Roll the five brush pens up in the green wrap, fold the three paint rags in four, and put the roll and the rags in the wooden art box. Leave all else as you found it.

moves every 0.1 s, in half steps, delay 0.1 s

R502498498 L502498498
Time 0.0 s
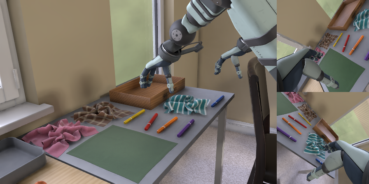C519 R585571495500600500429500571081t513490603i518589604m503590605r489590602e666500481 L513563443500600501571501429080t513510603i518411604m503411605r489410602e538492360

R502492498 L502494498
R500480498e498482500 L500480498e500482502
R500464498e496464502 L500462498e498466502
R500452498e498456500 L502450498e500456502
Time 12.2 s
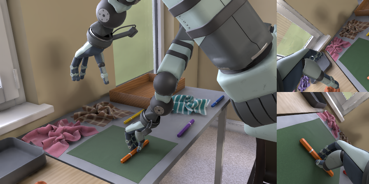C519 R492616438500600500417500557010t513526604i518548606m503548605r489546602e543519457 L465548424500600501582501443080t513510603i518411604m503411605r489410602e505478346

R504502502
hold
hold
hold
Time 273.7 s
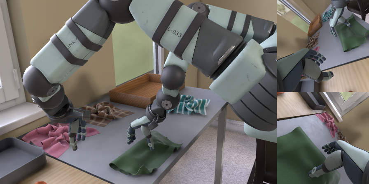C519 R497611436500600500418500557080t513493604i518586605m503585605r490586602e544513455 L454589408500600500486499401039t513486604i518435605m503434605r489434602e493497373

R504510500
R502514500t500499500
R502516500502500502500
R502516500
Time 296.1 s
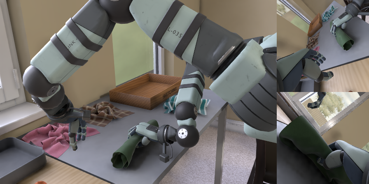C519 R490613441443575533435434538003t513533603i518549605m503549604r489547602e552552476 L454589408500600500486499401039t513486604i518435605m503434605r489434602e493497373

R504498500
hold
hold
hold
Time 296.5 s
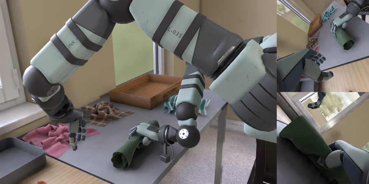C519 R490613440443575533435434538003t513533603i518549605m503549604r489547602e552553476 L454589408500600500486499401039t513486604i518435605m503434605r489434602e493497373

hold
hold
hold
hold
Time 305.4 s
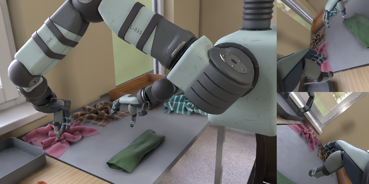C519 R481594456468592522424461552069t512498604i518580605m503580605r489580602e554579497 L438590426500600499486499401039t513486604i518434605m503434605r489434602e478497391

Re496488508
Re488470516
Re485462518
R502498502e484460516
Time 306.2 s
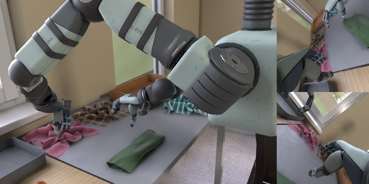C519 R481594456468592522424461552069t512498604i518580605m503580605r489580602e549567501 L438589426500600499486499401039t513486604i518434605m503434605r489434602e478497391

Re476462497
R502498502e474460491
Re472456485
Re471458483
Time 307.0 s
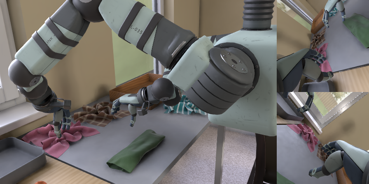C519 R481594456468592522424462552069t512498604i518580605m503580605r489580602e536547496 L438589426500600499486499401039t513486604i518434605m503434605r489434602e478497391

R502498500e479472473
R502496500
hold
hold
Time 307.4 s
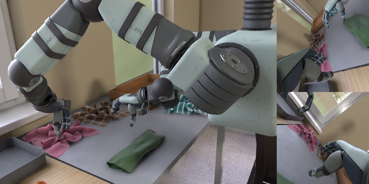C519 R481594456468592522424462552069t512498604i518580605m503580605r489580602e532540490 L438589426500600500486500401039t513486604i518434605m503434605r489434602e478497391

R502498500500500502500
R498494502502500504500
R488486506506498510500
R476476509510494516500e504496508
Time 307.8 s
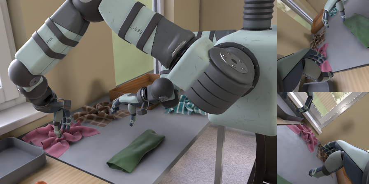C519 R480593456466591523424459551069t512498604i518580605m503580605r489580602e532538490 L438589426500600499486499401039t513486604i518434605m503434605r489434602e478497391

R464468511513490522500e508498512
R456458513515488528500e510492514
R450450512519482531500e511486518
R446446508523476533500e511480518
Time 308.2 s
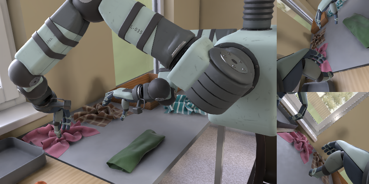C519 R472587458452583528429444543069t512498604i518580605m503580605r489580602e533537491 L438589426500600499486499401039t513486604i518434605m503434605r489434602e478497391

R444448502523472531500e512480516
R446452496523466527500e515480520
R450460494525460521500e517476521
R456474491524458513500e519476519
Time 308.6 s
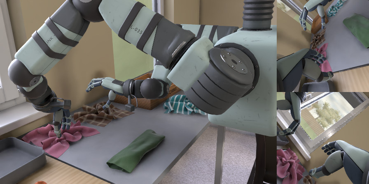C519 R459575458429564528438424517069t512498604i518580605m503580605r489580602e535531494 L438589426500600500486499401039t513486604i518434605m503434605r489434602e478497391

R462490495524456503500e521470521
R470508501522456491500e525470523
R478522511517458481500e525470521
R489534524515464472500e522468515
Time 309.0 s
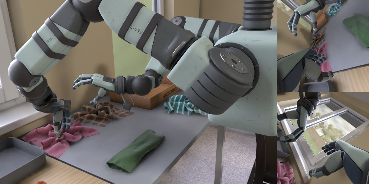C519 R449573456420558514440422483069t512498604i518580605m503580605r489580602e539524498 L438589426500600500486499401039t513486604i518434605m503434605r489434602e478497391

R501544540513470464500
R514548552507478456500
R526546563503486452500
R534542571500494450500
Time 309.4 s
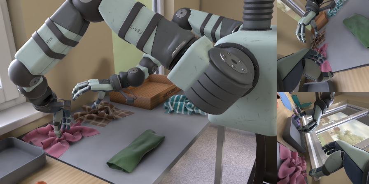C519 R449583464436576503429441461069t512498604i518580605m503580605r489581602e544517502 L438589426500600499486499401039t513486604i518434605m503434605r489434602e478497391

R542534571498500450500e520478509
R546526569497504454500e520482509
R548518563495508458500e514484506
R546512557495512462500e512486504
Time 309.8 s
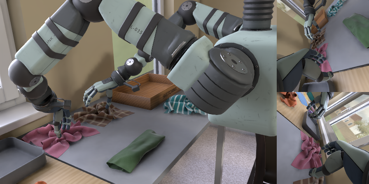C519 R458592480467595502413471460069t512498604i518580605m503580605r489581602e549511504 L438589426500600499486499401039t513486604i518434605m503434605r489434602e478497391

R541506545495512468500
R533502535495510474500
R525498525495508482500
R516498514498504490500
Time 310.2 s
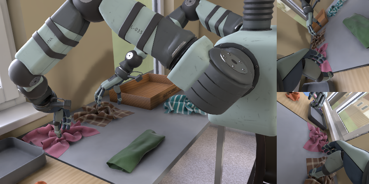C519 R468594491493600500405494470069t512498604i518580605m503580605r489581602e553507505 L438589426500600499486499401039t513486604i518434605m503434605r489434602e478497391

hold
R502500500500500500500
hold
hold
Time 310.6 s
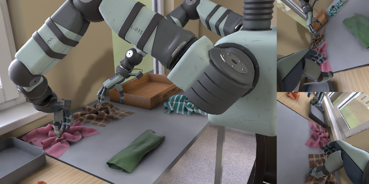C519 R469594492496600499404496471069t512498604i518580605m503580605r489581602e553507505 L438589426500600499486499401039t513486604i518434605m503434605r489434602e478497391

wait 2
R504498498
hold
R502498498
hold
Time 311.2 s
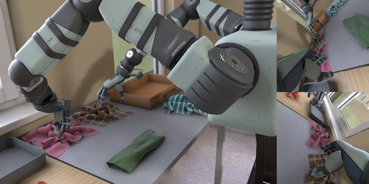C519 R469594492496600499404496471069t512498604i518580605m503580605r489581602e553507505 L438589426500600499486499401039t513486604i518434605m503434605r489434602e478497391

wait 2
R492500488500496500500t500503500i500497500m500497500r501497500 L498504508502504500500
R477502475500492500500t500506501i500498500m500499500r501494500 L494508516502508500500
R465506465500490500500t500503500m500499500r500499500 L491512524502510500500
R461510459500488500500t500505500i500497500m500497500r500498500 L489516530504512498500
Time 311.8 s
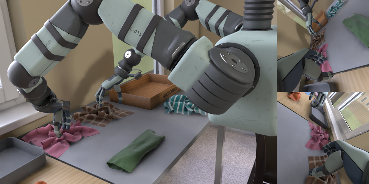C519 R467595490496600499405496468065t513501604i518578605m503579605r490578602e550508503 L437590428500600500483500401039t513486604i518434605m503434605r489434602e477499391

R461512457500486500500t500504500i500495500m500495500r500496500 L487520530504514498500
R463514459500486500500t500505500i500495500m500495500 L487522530504514500500
R467518463500488502500t500505500i500495500m500495500r500495500 L489526530502514500500
R471522469500490502500t500505500i500495500m500495500r500495500 L491532530502512500500
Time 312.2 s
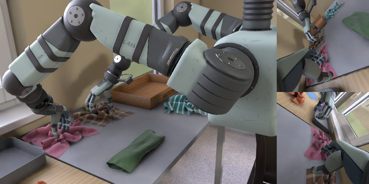C519 R458598481497600498409497459056t513506604i518574605m503574605r490574602e542513497 L434595435501600503473503404039t513486604i518434605m503434605r489434602e472509391

R473528473500492500500t500504500i500495500m500495500r500495500 L489538530502512500500
R475532475500492500500t500504500i500495500m500495500r500495500 L489542528502512500500
R481530479500492502500t500501500i500499500m500499500 L493538520500508500500
R488522484t500506500i500497500m500499500 L496528514500506502500
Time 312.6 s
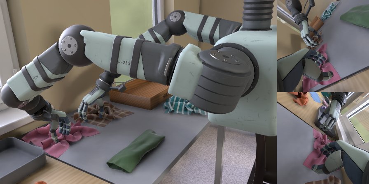C519 R451604474497600498412496453045t513511604i518568605m503569605r490568602e535520492 L431603442502600504464504407039t513486604i518434605m503434605r489434602e467523391

R496510492t500501500i500498500m500498500 L500512508
Rt500503500m500498500
R504498500500500500500t500499500m500498500
hold
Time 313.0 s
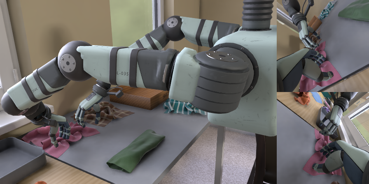C519 R449607472496600498413496451040t513514604i518566605m503567605r490566602e533524490 L430607444501600504462504408039t513486604i518434605m503434605r489434602e466529390

hold
hold
R504498502 L506498500
R504498504
hold
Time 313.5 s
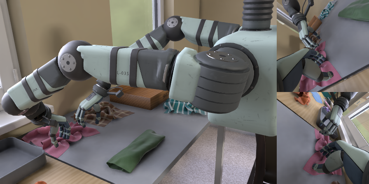C519 R449607472497600498413496451040t513513604i518566605m503566605r490566602e533524490 L430607444501600504462504408039t513486604i518434605m503434605r489434602e466529391

L506498500
hold
hold
R502502500 L502500504500498500500
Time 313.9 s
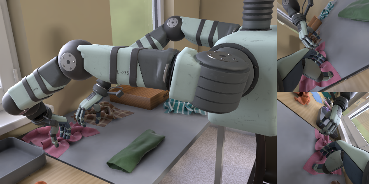C519 R449607473497600498413496451040t513513604i518566605m503566605r490566602e533524490 L430607444501600504462504408039t513486604i518434605m503434605r489434602e466529391

R500506500 L500504506
R498510500 L498510508500496500500
R498512498 L498514508500494500500
R500514498 L498514506
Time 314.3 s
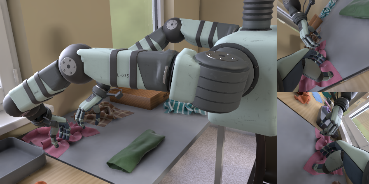C519 R449609473497600498413496451040t513513604i518566605m503566605r490566602e533526490 L429609445501600504464504407039t513486604i518434605m503434605r489434602e466531391

R502516500 L500512506500496500500
R502514500 L502512502
R502512500 L504512502
R502514500 L504514498
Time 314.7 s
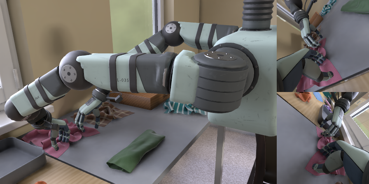C519 R448613473497600498413496451040t513513604i518566605m503566605r490566602e532529489 L428612446502600504466504406039t513486604i518434605m503434605r489434602e466535391

R504514500500502500500 L504514498
R504510500 L506510500
R504508500 L506506500
L506502500
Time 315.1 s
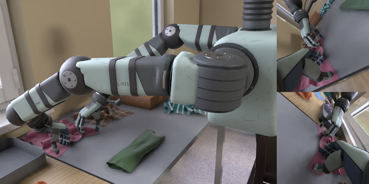C519 R448616472497600498412496452040t513513604i518566605m503566605r490566602e532531489 L428615446502600504466504406039t513486604i518434605m503434605r489434602e466538391

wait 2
R502498500
hold
R502500500 L504500500
R502502500 L504502500
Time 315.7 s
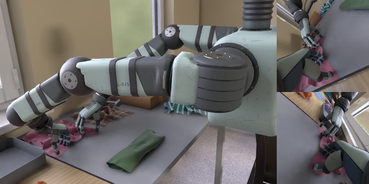C519 R448616473497600498412496452040t513513604i518566605m503566605r490566602e531532489 L428616447502600504466504406039t513486604i518434605m503434605r489434602e466539391

R504506500 L504506500
R504508500 L506506500
R504508500 L506508498
R502510500 Lt499501500
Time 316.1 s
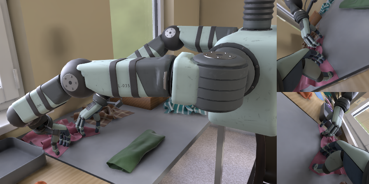C519 R448617472496600498412496452040t512513604i518566605m503566605r490566602e531532489 L428616447501600504466504406039t513487604i518434605m503434605r489434602e466539391

R502510500 Lt499501501
R504510500500500500500
Lt500501501
hold
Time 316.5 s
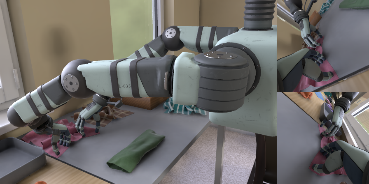C519 R448617472496600498412496452040t512513604i518566605m503566605r490566602e531533488 L428616447501600504466504406039t513487604i518434605m503434605r489434602e466540391

L504510498
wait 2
Rt501502500i500499500r500497500 Lt500499500i500501500r500503500
Rt501506500i500496500m500498500r500494500 L506508500t500494499i500503500m500502500r500506500
Rt501513498i500492499m500496499 Lt501487498i500507500m500504500r500505500
Rt502521496i500489498m500493499r500496500 L506508502t502479496i500511499m500506499
Rt502522494i499488497m500493498r500496500 L506506504t502478495i499512498m500507499r500503500
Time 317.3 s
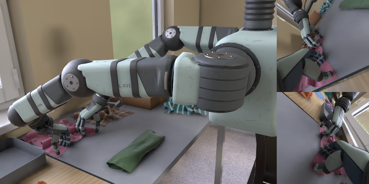C519 R448617472497600498412496452034t512516604i518562605m503564605r490562602e531533488 L428616447501600503466503406033t513483604i518437605m503436605r489439602e466540391

Rt502513497m500494499r500495500 Lt501486497m500506499r500505500
Rt500504500i500496500m500495500r500495500 L506504500502500500500t500496499i500505499m500505500r500506500
R504506500t499497502i500500501m500497501r500495500 L506504500t499503502i500501501r500506500
Rt499496502r500496500 Lt499505502i500500501r500503500
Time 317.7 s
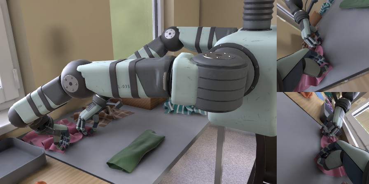C519 R448618472496600498412496452006t514535600i517551603m503556604r490556602e531533488 L428617448501600505466505406005t514464600i517449603m503444604r489444602e466540391

R506508502500500500500t499495502i500501501r500496500 L506506500t499508503i500497501m500499501r500499500
R506510502t499495502r500498500 L506508500t499510503i501495501m500499501
R506510502498500500500t499493503i500503502m500500501r500501500 L506508500500500498500t499511503r500497500
Rt499492503i501505502m500502501r500503500 L504508500t499507502m500498501r500501500
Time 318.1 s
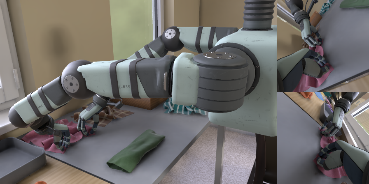C519 R448618472495600498413495452008t513533602i517551604m503555604r490552602e531533489 L429617448501600505466505406009t513468602i517448604m503445604r489445602e466540391

Rt500497502i500502501m500500501r500499500 L504510500t499508502i500499501m500501501r500501500
R504514500500500500500t500502500i500498500m500498500r500497500 L506510500500500500500t499505502i500501501m500503501r500502500
R504512500t500504499i500496499m500497499 L506510500502500500500t500501501i500501500m500501500r500503500
Rt501508497i500494498m500496498r500497500 L504510500502500498500t501492498i500505498m500503499r500504500
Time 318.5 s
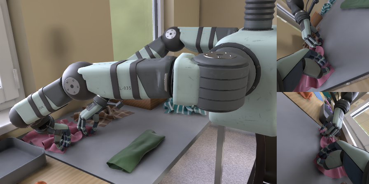C519 R448617472494600497413493452009t513532602i517552605m503555605r490552602e531534489 L429617449501600506466506406013t513471603i518445605m503445605r489445602e466541391

R504512502498500500500t501508497i500494498m500496499 Lt502484495i499510497m500505498r500504500
R506510502t502511496i500492498m500496499 L506510500t502483494i499510497m500505498
Rt502512495i500492497m500497499 L506506502502500498500t501488495m500504499
R506510500500500500500t502512495i499491497m500497499r500499500 L506506502t501489495i500508497m500504499r500502500
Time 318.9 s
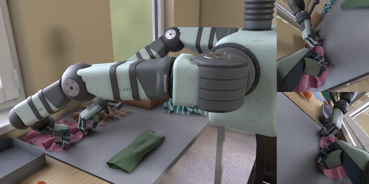C519 R448618472493600496413492452001t513537601i518549604m503551604r490549602e532534490 L429617449502600507466507406000t514463601i517450604m503449604r489450602e466542391

Ri499491497m500497499 Lt501489495
R506510500498500502500r500499500 L506508502502500500500t501488495i500509497r500502500
Rt502511495i500491497m501497499r500499500 Lm500504499
Rm501496499r500499500 L506508502502500498500i499510497r500501500
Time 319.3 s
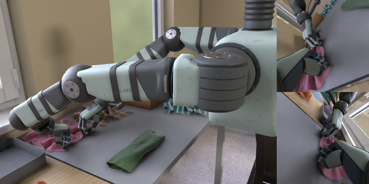C519 R448618472491600496413490452000t513538601i517549604m503550603r490548602e532534490 L429617450503600509466509406000t514462601i518450604m503450604r489452602e466543390

R504510500500500500500i500490497r500499500 L506508502502500498500r500501500
Lt501487495r500501500
R506510500498500500500r500499500 Lt502487494m501504498r500501500
Rt502512495 Li500511496r500501500
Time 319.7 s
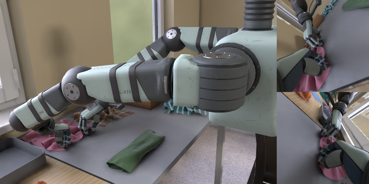C519 R448618472490599495413489452000t513538601i518548604m504550604r490547602e533534491 L429617450503599511466511406000t513462601i517450604m503451604r489453602e466544390

Rm500496499 Lt502487494m501505498r500501500
Ri499490496r500499500
Rm500495498
R504512500t502513494m500495498 Lm500505498
Ri499489496
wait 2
R504506500502498498500r500499500 L506504498
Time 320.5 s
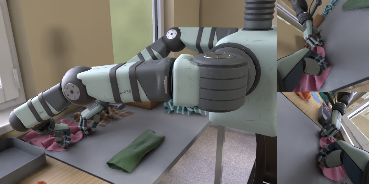C519 R448618473489599494413488452000t513539601i518548605m503550604r490546602e533534491 L429617450503599511466511406000t514462602i517450605m504451604r489454602e466544390

R504500500502496496500 L506498498500502498500
R504490500502494496500 L504488496498504498500
R506478502502492498500 L504480494
R506468502500490500500m500495498 L508470496500504500500r500501500
